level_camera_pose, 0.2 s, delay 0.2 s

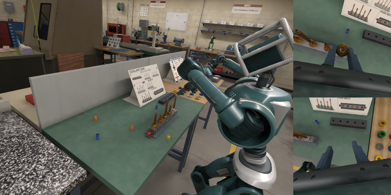R 440 322 1191, -60 79 14, 22 -1 98, 50. L 265 386 977, -58 76 30, 47 1 88, 28. Base. Camera 586, 4 42 91, 99 -10 0
R610580548440579514522499598050 L566596494442576530547501588028 B500500500

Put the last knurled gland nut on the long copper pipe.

R610581548 L570599496443576531548500588001
